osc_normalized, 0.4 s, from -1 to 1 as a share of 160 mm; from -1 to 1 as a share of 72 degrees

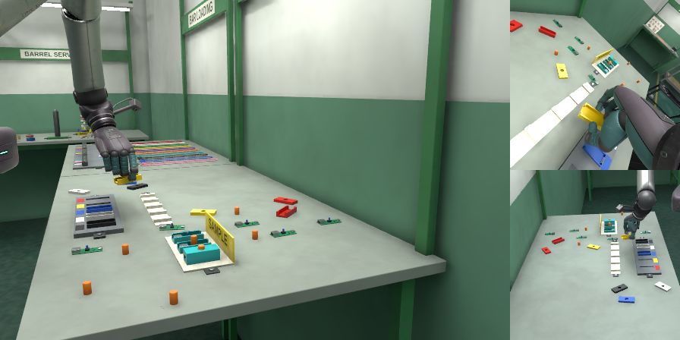R 278 364 84, 5 11 -99, 67 -74 -5, 13, tips 17 27 107, 17 66 108, 6 45 63, -10 42 56, -22 41 51. Base. Camera 644 -627 302, -5 98 -19, 100 5 -1

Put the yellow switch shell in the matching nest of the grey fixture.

[-0.477, 0.223, -0.243, -0.019, 0.086, -0.169, 1.00, 0.000, 0.000, 0.000, 0.000, 0.000, 0.000, 0.000, 0.000, 0.000, 0.000, 0.000, 0.000, 0.000, 0.000, 0.000, 0.000, 0.000, 0.000]
